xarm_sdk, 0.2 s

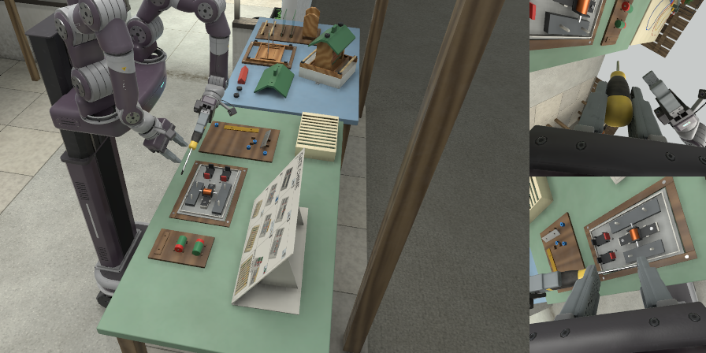R 292 -191 227, 44 35 -83, -14 -88 -45, 48. L 308 -35 197, -9 -91 -40, 22 -41 88, 29. Base. Camera 701 -1195 1074, -10 74 -66, 98 17 5
right.set_servo_cartesian([291.8, -190.7, 227.5, -151.5, -20.1, -19.3])
right.set_gripper_position(438)
left.set_servo_cartesian([307.8, -35.5, 197.2, 114.3, 14.1, 0.5])
left.set_gripper_position(260)
base.move(0.0, 0.0, 0.0)

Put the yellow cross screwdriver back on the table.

right.set_servo_cartesian([298.6, -179.7, 233.4, -148.8, -29.1, 1.4])
left.set_servo_cartesian([308.5, -35.8, 197.2, 114.3, 14.1, 0.5])
left.set_gripper_position(205)
base.move(0.0, 0.1, 0.0)
